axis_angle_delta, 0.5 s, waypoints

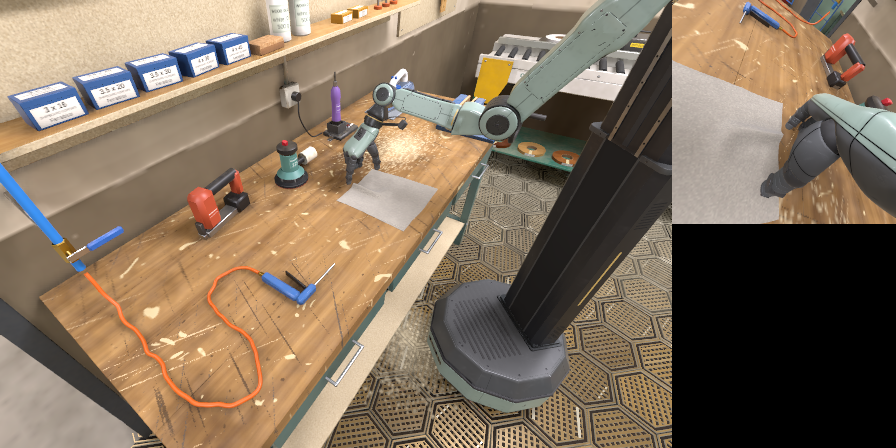R 585 -284 947, -11 -5 -99, 92 38 -12, 70, tips 19 -4 149, 20 116 150, 8 52 90, -13 48 80. Camera 812 665 1593, -10 -73 -67, -99 16 -3

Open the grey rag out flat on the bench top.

position: -2.1 -0.7 0.2; rotation: -0.10 0.07 -0.99 20.8; gripper: 6.1; thumb: 0.0 0.6 0.0; index: 0.0 -0.7 0.0; middle: -0.1 0.0 0.0; ring: 0.0 0.0 -0.1
